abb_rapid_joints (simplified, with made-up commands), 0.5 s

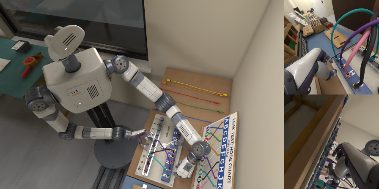R joints 3 1 -60 88 5 -10 -81, 391 224 41, 89 36 -28, -37 93 3, 14, tips 18 27 106, 17 68 108, 6 43 73, -10 40 65, -22 39 57. L joints 46 29 -24 53 77 -85 -51, 613 262 93, -28 -19 -94, -56 83 0, 12, tips 15 -29 124, 15 -68 125, 6 -43 70, -10 -40 63, -21 -39 59. Torso joints 848. Base. Camera 808 52 1203, -55 21 -81, 46 89 -8
T_ROB_R: MoveAbsJ [2.5,1.2,-59.5,88.2,5.3,-10.5,-81.3], v10, fine, tool0;
T_ROB_R: g_MoveTo 13.8;
T_ROB_R: Set_thumb [17.5,26.7,105.8];
T_ROB_R: Set_index [17.1,67.6,107.9];
T_ROB_R: Set_middle [6.0,43.3,73.2];
T_ROB_R: Set_ring [-10.1,40.2,64.7];
T_ROB_R: Set_little [-21.9,39.5,56.8];
T_ROB_L: MoveAbsJ [45.5,28.6,-24.1,52.6,77.4,-84.9,-50.8], v10, fine, tool0;
T_ROB_L: g_MoveTo 11.7;
T_ROB_L: Set_thumb [14.6,-28.8,123.8];
T_ROB_L: Set_index [14.7,-67.9,124.7];
T_ROB_L: Set_middle [6.5,-43.0,70.4];
T_ROB_L: Set_ring [-9.7,-40.4,63.0];
T_ROB_L: Set_little [-21.0,-38.7,58.8];
Set_torso [847.7];
Set_base [0.0,0.0,0.0];

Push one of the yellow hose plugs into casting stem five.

T_ROB_R: MoveAbsJ [-0.9,2.4,-55.0,102.5,8.5,-32.5,-75.6], v150, fine, tool0;
T_ROB_R: g_MoveTo 13.6;
T_ROB_R: Set_thumb [17.3,25.9,106.2];
T_ROB_R: Set_index [17.1,67.4,107.3];
T_ROB_R: Set_middle [5.8,43.5,73.3];
T_ROB_R: Set_ring [-10.1,40.0,65.8];
T_ROB_R: Set_little [-20.9,39.5,58.8];
T_ROB_L: MoveAbsJ [24.6,41.5,-10.4,80.3,77.9,-72.4,-23.5], v300, fine, tool0;
T_ROB_L: g_MoveTo 10.2;
T_ROB_L: Set_thumb [14.5,-28.9,123.8];
T_ROB_L: Set_index [15.0,-65.6,125.3];
T_ROB_L: Set_middle [6.5,-42.8,73.5];
T_ROB_L: Set_ring [-9.7,-40.4,65.4];
T_ROB_L: Set_little [-20.7,-38.8,59.3];
Set_base [0.0,0.1,0.0];
